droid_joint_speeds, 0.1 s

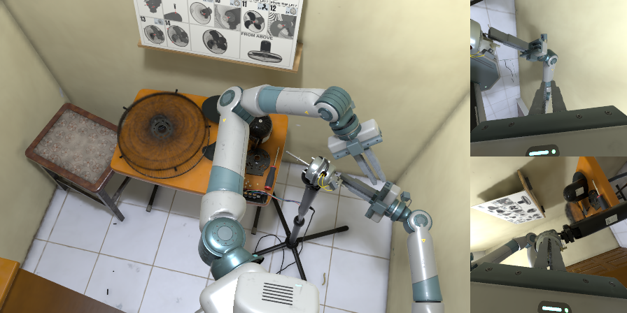R joints 55 4 -65 73 -45 55 41, 531 270 977, -39 92 0, -50 -21 -84, 6. L joints 76 56 -41 121 -72 80 -56, 526 174 1178, 21 -69 -70, 77 -32 55, 13. Torso joints 681. Base. Camera -14 -29 2259, 21 39 -90, 85 -52 -3

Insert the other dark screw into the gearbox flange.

[0.00, -0.02, 0.00, -0.02, 0.00, 0.00, 0.00, 0.95, 0.00, 0.00, 0.00, 0.00, 0.00, 0.00, 0.00, 0.90, 0.000, 0.000, 0.000, 0.00]
